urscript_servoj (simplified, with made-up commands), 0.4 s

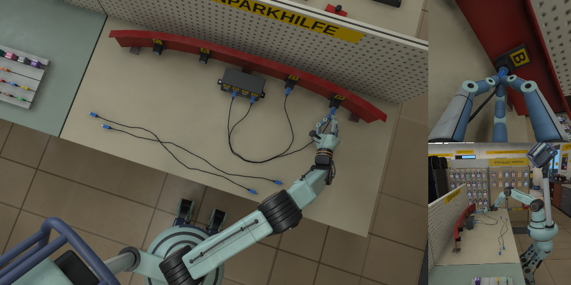R joints 40 58 76 -53 -55 95, 667 -395 49, 98 1 -21, 11 -87 48, 3, tips 0 -9 147, 8 5 146, -8 6 147. Torso joints 259. Base. Camera 275 -9 1193, 13 4 -99, 30 -95 0
servoj([0.7060, 1.0190, 1.3305, -0.9282, -0.9542, 1.6601])
rq_move(250)
set_thumb([0.000, -0.009, 0.147])
set_index([0.008, 0.005, 0.146])
set_middle([-0.008, 0.006, 0.147])
set_torso([0.259])
set_base([0.000, 0.000, 0.0000])

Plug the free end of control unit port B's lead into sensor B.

servoj([0.6994, 1.0172, 1.3150, -0.9362, -0.9335, 1.6759])
rq_move(240)
set_thumb([0.000, 0.008, 0.137])
set_index([-0.012, -0.007, 0.132])
set_middle([0.012, -0.007, 0.132])
set_base([0.000, 0.000, -0.0004])
